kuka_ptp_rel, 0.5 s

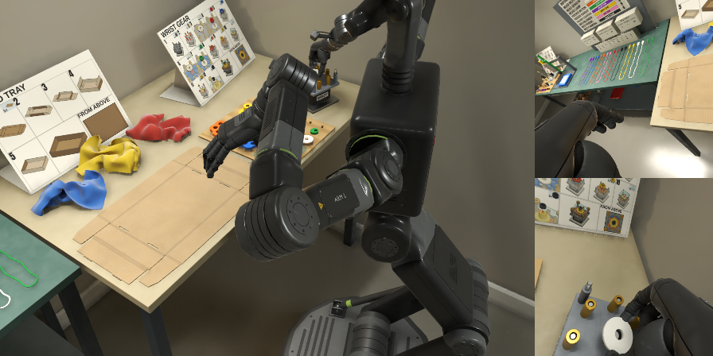R joints 23 116 -64 103 63 -19 80, 300 -651 122, 13 11 -99, 65 -76 0, 24, tips 15 19 124, 15 71 125, 6 45 63, -10 42 56, -22 42 51. L joints 139 63 -86 140 -78 107 -87, 276 239 387, 0 1 -100, -94 -34 0, 96, tips 15 12 123, 21 -106 124, 4 -106 125, -13 -107 122, -28 -104 102. Torso joints 324. Base. Camera -34 1056 1069, 23 -74 -64, -96 -27 -3

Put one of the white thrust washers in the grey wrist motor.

R: PTP_REL {A1 -0.16, A2 -1.15, A3 1.54, A4 0.59, A5 -2.29, A6 -4.05, A7 0.94}
R: GRIP(8.5)
R: SET_thumb({thumb_x -0.9, thumb_y 0.5, thumb_z 0.0})
